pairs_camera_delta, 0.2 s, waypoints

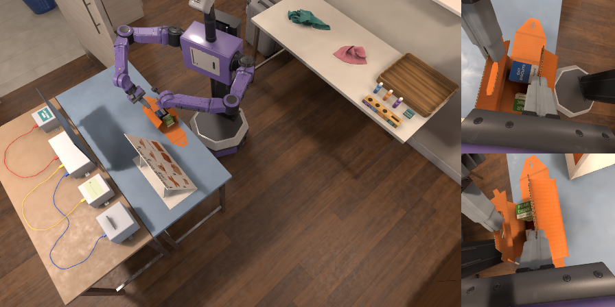R -494 -285 1712, 51 56 65, -74 68 -1, 1. L -406 -298 1714, -35 -4 94, 77 -58 26, 0. Base. Camera 1574, 1 -44 -90

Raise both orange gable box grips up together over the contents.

R: position x=+17 y=-17 z=+3 rotation rx=+5.0 ry=+5.2 rz=-2.5 grip=+40 | L: position x=-8 y=+9 z=+1 rotation rx=-1.0 ry=-1.6 rz=+0.8 grip=-1 | base forward=+0 left=+0 turn_left=+0.0
